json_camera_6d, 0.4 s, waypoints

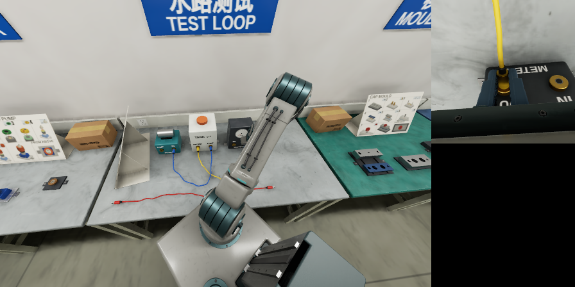R 206 17 957, -3 35 94, -100 8 -6, 14. Base. Head -42 50. Camera 805, 0 -64 -77
{"arm": {"position": [0.206, 0.017, 0.957], "rotation": [0.093, 0.935, -0.342, -0.995, 0.076, -0.065], "gripper": 0.014}, "base": [0.000, 0.000, 0.000], "head": [-0.733, 0.871]}

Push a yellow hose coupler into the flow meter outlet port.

{"arm": {"position": [0.206, 0.018, 0.956], "rotation": [0.094, 0.930, -0.356, -0.995, 0.075, -0.067], "gripper": 0.036}, "base": [0.000, 0.000, -0.001], "head": [-0.730, 0.871]}
